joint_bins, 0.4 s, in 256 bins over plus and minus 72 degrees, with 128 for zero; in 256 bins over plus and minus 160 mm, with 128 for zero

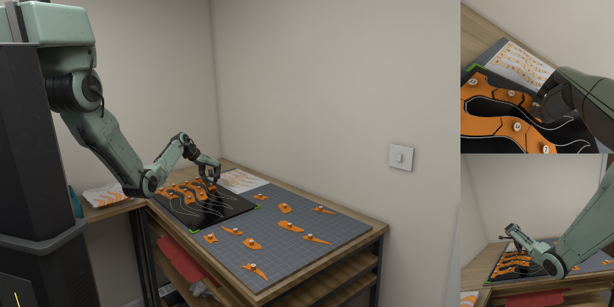R joints -5 27 79 -30 -80 49, 738 -26 53, 2 -2 -100, 70 -71 3, 2, tips 19 40 149, 22 69 150, 8 54 78, -14 50 70. Torso joints 695. Base. Camera -531 -688 628, 88 38 -29, 38 -92 -7

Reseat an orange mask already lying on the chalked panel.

128 128 126 127 128 131 1 128 128 128 128 128 128 128 128 128 128 128 128 128 128 128 128
